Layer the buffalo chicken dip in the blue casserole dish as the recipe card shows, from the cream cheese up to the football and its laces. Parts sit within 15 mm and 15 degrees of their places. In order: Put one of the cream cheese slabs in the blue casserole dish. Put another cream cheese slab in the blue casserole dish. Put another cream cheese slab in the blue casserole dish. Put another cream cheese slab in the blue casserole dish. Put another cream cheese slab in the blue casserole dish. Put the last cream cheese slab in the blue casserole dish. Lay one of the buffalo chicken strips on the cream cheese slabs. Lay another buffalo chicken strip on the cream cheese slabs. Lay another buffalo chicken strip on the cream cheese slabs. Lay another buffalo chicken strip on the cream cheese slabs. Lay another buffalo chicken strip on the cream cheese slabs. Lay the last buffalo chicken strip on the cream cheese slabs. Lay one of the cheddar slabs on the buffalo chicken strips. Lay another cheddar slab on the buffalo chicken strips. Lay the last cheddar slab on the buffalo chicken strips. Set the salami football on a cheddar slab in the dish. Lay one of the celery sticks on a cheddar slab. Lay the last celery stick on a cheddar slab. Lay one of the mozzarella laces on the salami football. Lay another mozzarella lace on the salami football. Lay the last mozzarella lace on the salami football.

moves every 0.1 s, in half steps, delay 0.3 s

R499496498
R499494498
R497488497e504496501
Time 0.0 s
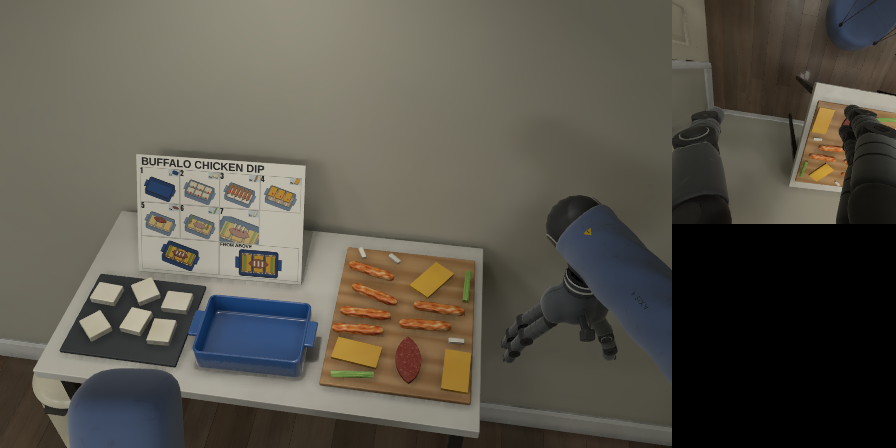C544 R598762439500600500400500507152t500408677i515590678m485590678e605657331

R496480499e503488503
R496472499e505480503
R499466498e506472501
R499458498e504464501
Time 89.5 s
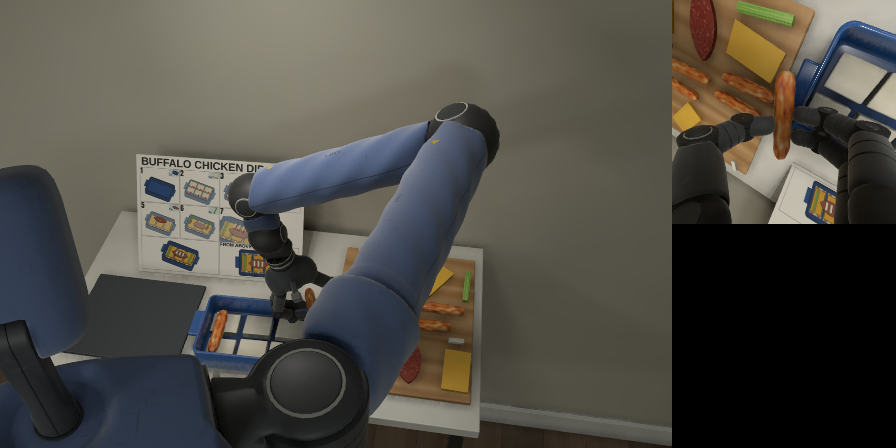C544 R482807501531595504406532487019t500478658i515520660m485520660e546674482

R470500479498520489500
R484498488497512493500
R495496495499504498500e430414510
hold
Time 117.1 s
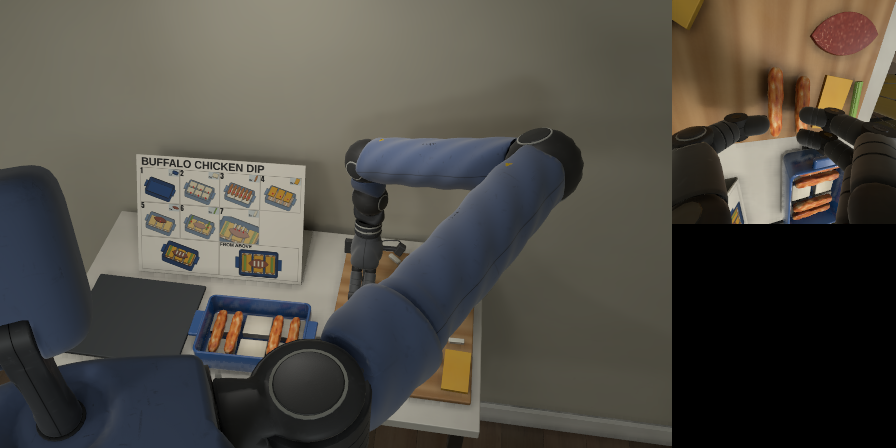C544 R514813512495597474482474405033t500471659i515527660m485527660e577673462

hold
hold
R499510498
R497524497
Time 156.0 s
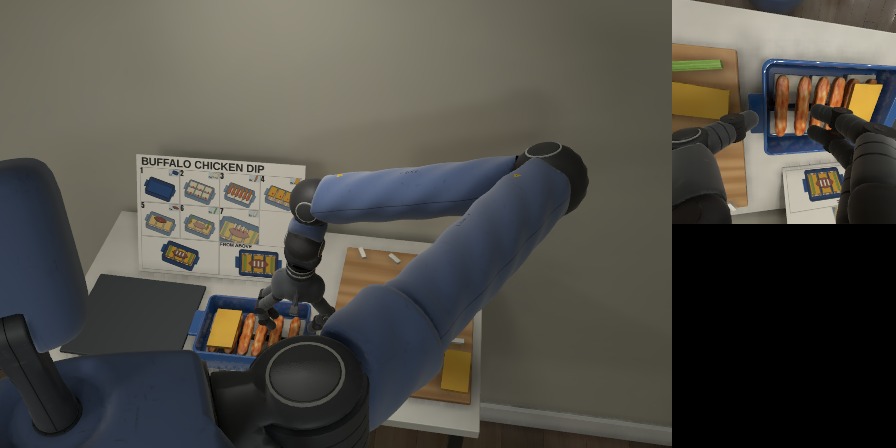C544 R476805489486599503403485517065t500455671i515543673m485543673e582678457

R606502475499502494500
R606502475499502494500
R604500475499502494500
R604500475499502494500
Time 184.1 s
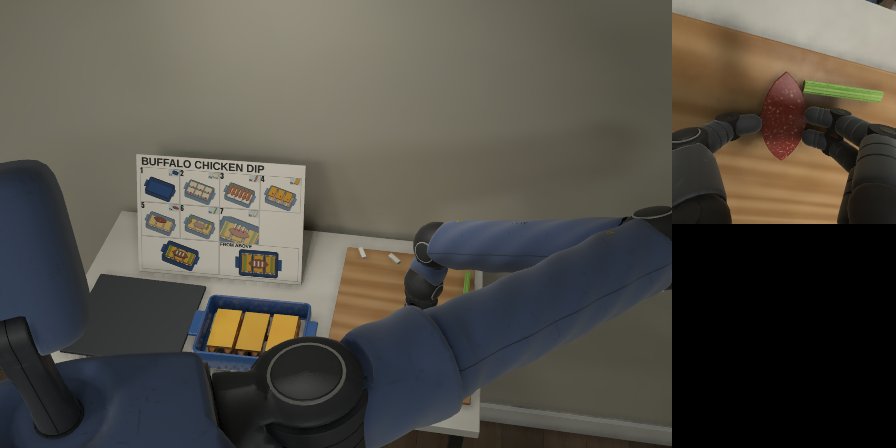C544 R537826479494600500400494502049t500462660i515533660m485533660e610678422

R488462499500494500500t500508498i500493498m500493498
R474444504500488498500
R451440509500478498500t500509497i500492497m500492497
R428450510499468498500
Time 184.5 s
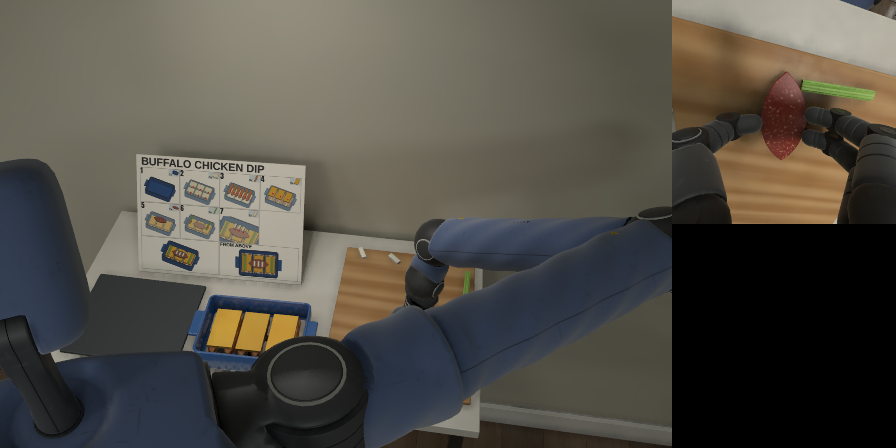C544 R536823478493600501400493502049t500462661i515533660m485534660e611678420

R419462514499462498500t500510497i500491497m500491497
R417476514500462498500e453496571
R417484514500462498500t500511497i500490497m500490497e450494573
R419486512500462498500e446496572
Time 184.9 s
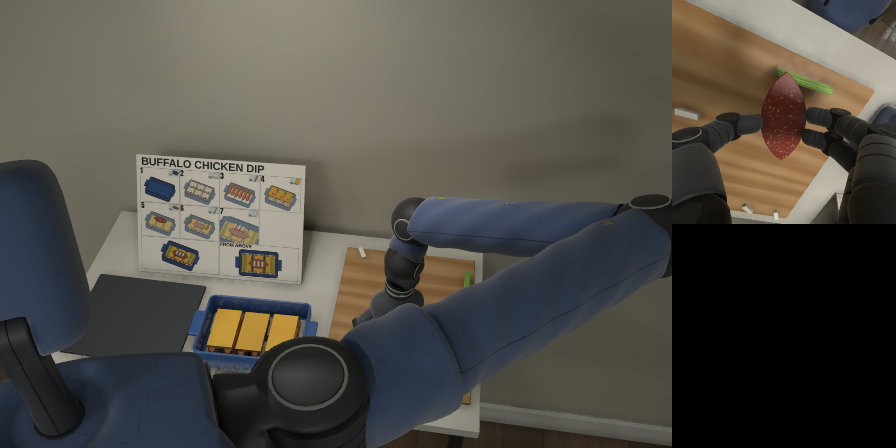C544 R526812480494600500401494486049t500462661i515533660m485533660e608676425

R420490510500462498500t500512496i500490496m500490496
R417492512500462498500
R417496512500462498500
R419498512500462498500
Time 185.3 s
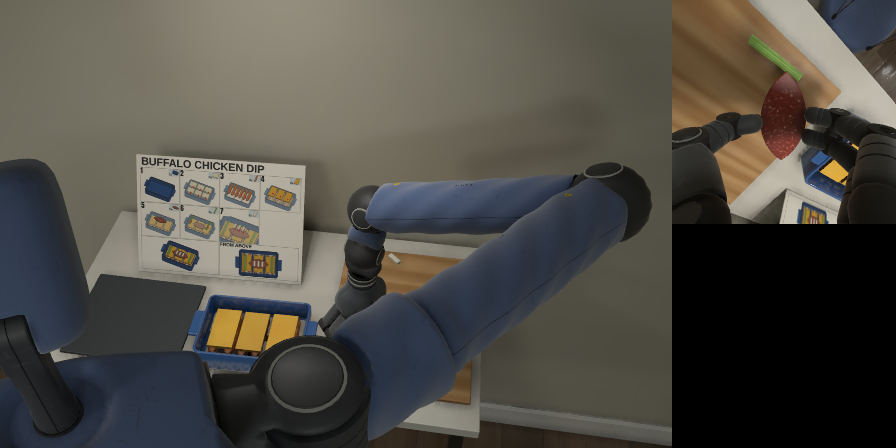C544 R506808484496600498411496454048t500462661i515533661m485533661e597675441

R419496512502464500500
R419496514502464500500e434496556
R419496512502462499500
R417496512502462499500
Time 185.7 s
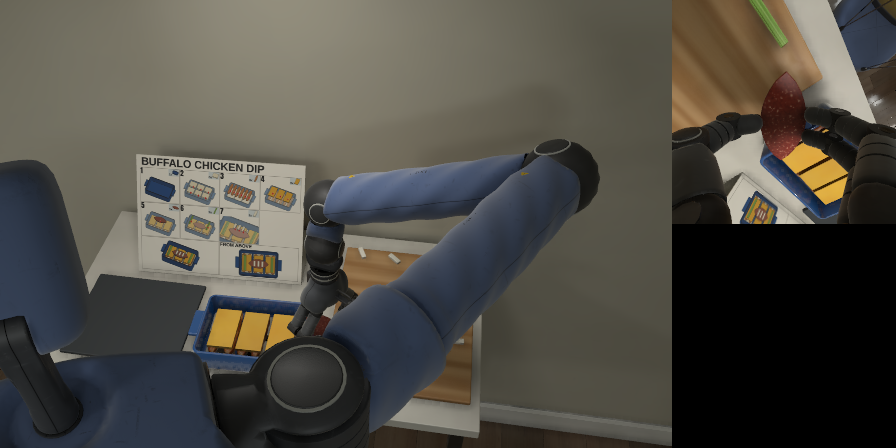C544 R488808488498600498428497430048t500462661i515533661m485533661e583675457

R417498512502462500500
R419496512502462500500
R419496512502462500500e427498543
R421496513504464501500e427496539
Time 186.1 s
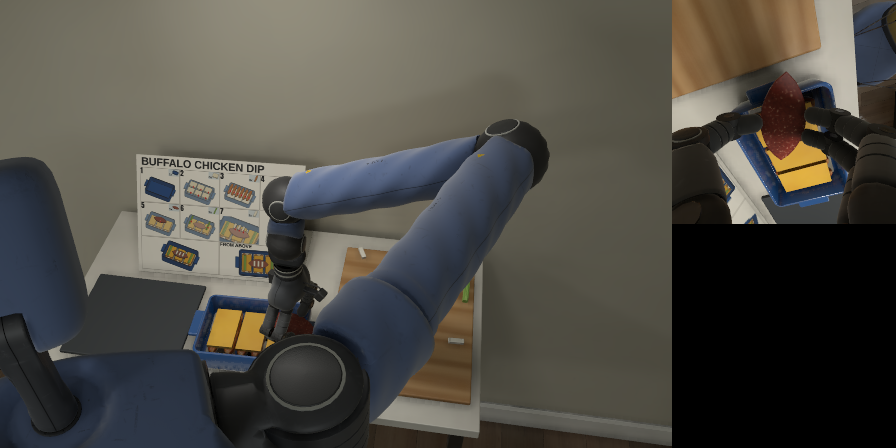C544 R473808491499600499448498415048t500462661i515533661m485533661e567675470

R437496508504472501500
R456496502502480500500
R479496501
R494498499500498500500
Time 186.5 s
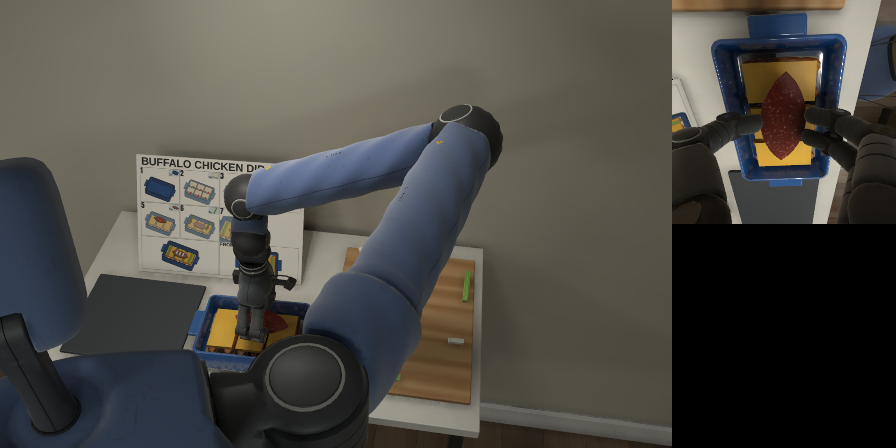C544 R453808495499600500477500403048t500462661i515533661m485533661e550674480

hold
hold
R499506498
R497516497500498498500
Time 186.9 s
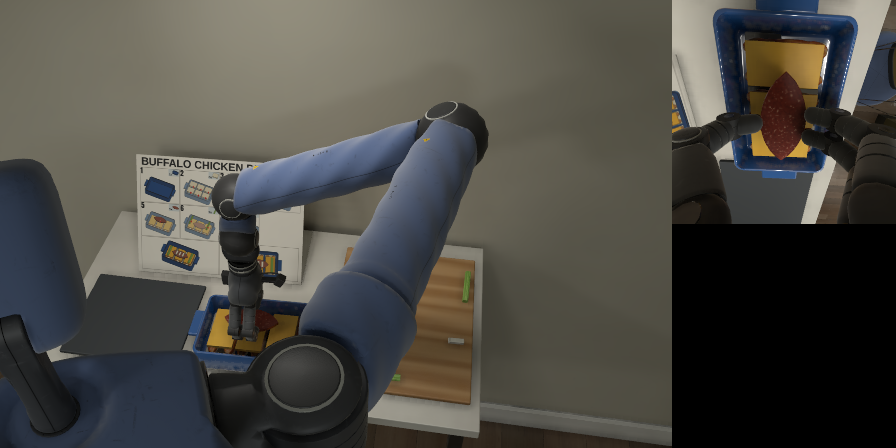C544 R450808495499600500484500401048t500462661i515533661m485533661e545674482

R497524497
R499526498
R500524498
R500516498t500509498i500492497m500492497
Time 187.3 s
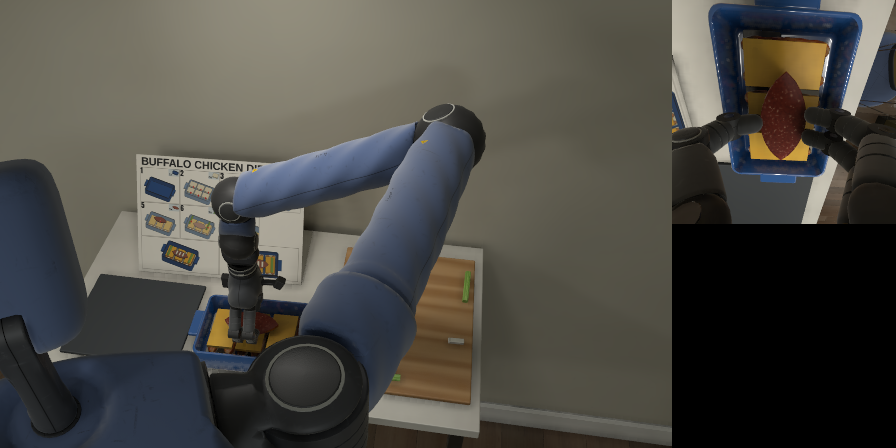C544 R449811495500600500485500401048t500462661i515533661m485533661e544676483

R499502498t500503499i500497499m500497499
R499492498t500499501i500501500m500501500
R499488498t500498503i500502500m500502500
R499488498t500497505i500504503m500504503
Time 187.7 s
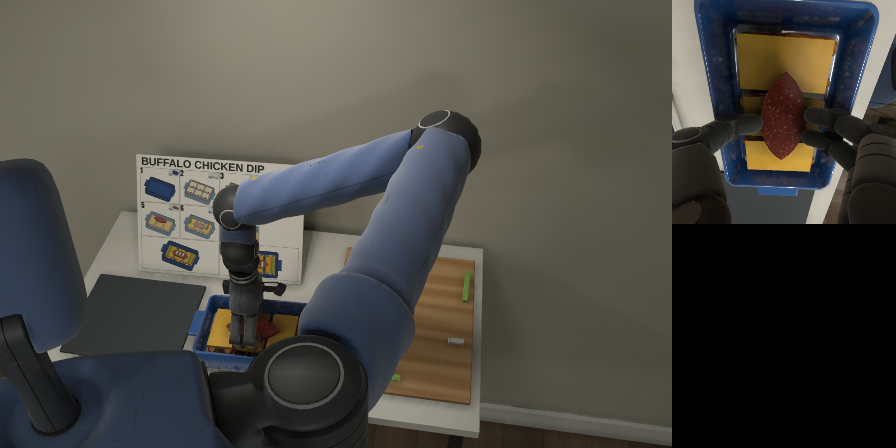C544 R450816495500600500484500401048t500462661i515533661m485533661e543679483

Rt500496506i500506506m500506506
Rt500499503i500505507m500505507
Rt500499501
Ri500500502m500500502
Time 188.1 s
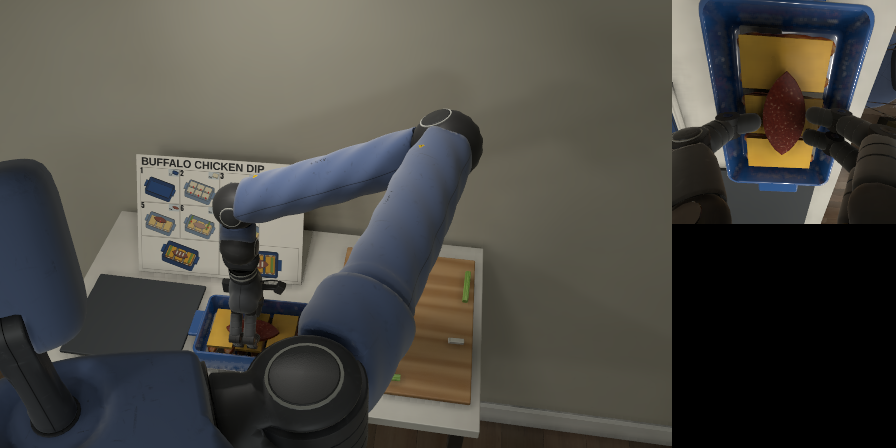C544 R450814495500600500484500401054t500459665i515536662m485536662e543678483

R501494496t500504496i500495493m500495493
R506486499500502500500t500515491i500488492m500488492
R519478505500508500500t500513492i500488493m500488493
R551482512500520500500t500508495i500490498m500489498e548484478
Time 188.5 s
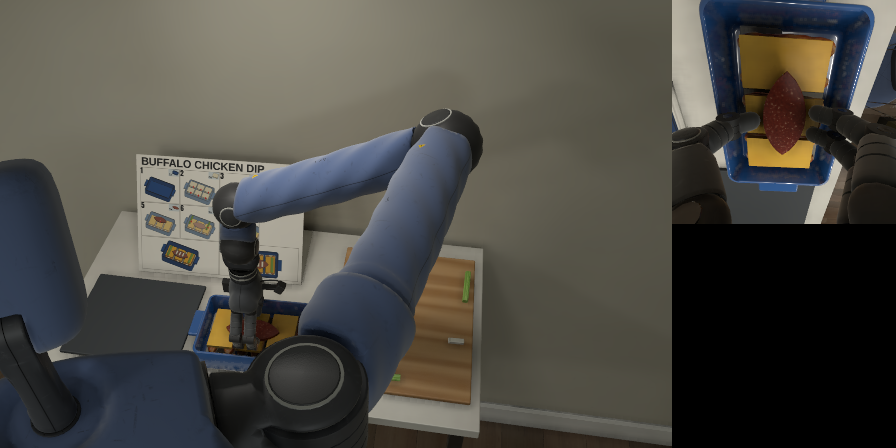C544 R450814495500600500484500401059t500458667i515540668m485540668e543678483

R581488521500530500500m500494499
R597492525500534500500t500501500i500495500m500495500
R600494527500538500500t500502500m500497500
R600496527500538500500t500504500e572498453
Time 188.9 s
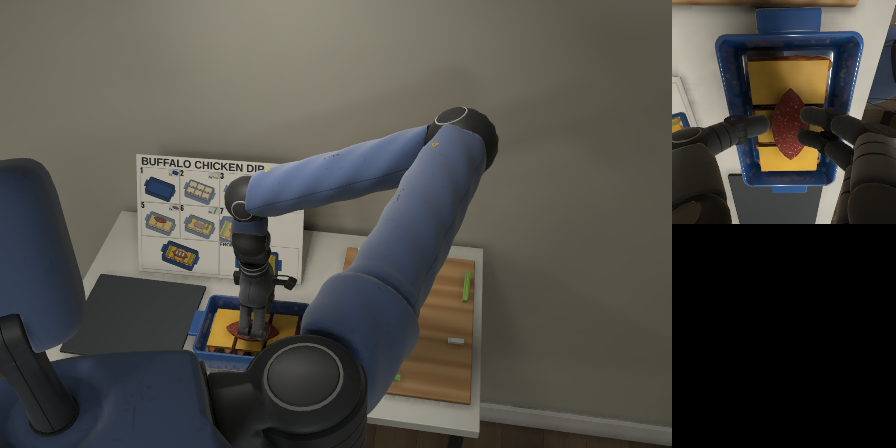C544 R458811498500600500474500403033t500471659i515527660m485527660e549676480

R600496527500538498500t500504500m500500499e571492453
R598494527500538498500t500505499i500498499m500499499
R600494527500538498500t500500499i500499500m500499500
R600494527500538500500t500502499i500497499m500497500
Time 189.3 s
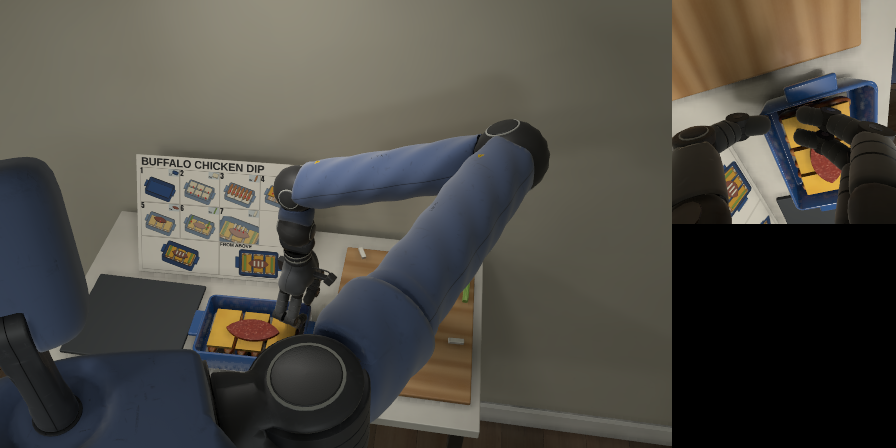C544 R480810504500600500448500415027t500474658i515523660m485523660e567675470

R599496525500538500500t500500501i500500501m500500501e554498451
R601494525502538499500i500501500e545498457
R598494527502536499500e540500460
R598496527500536498500i500501500e538504460
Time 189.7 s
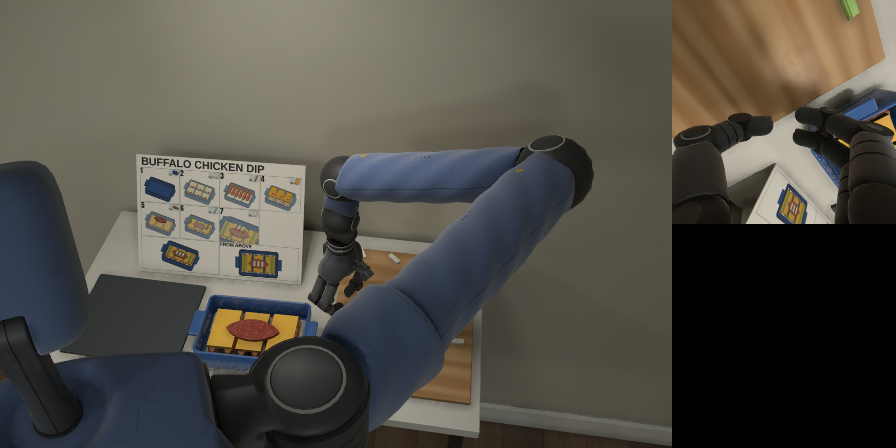C544 R503810510499600499425499434023t500476658i515521660m485521660e581675459

R600492529500538498500e533500465
R600494527500538498500e528500469
R599494525500538498500e526502469
R599494525500538498500e520502474
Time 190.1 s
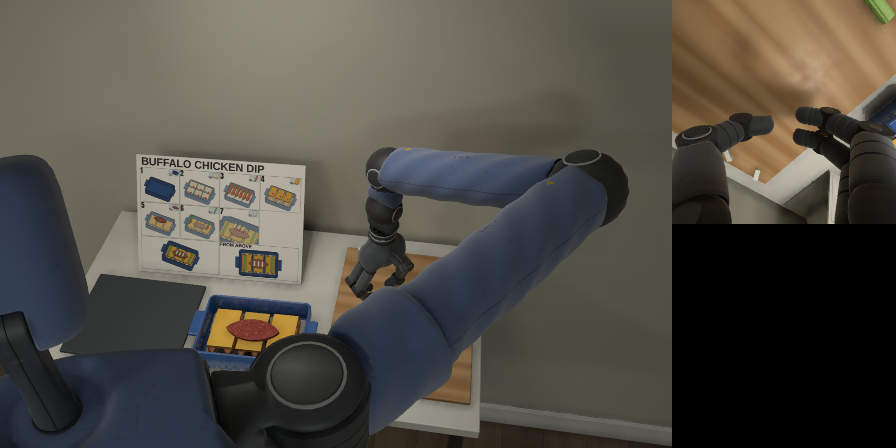C544 R526809517500600500409500458024t500476659i515523660m485522660e591674449

R600498527502536499500e517502479
R598500527502536500500
R598502527500538500500
R597508525500536498500
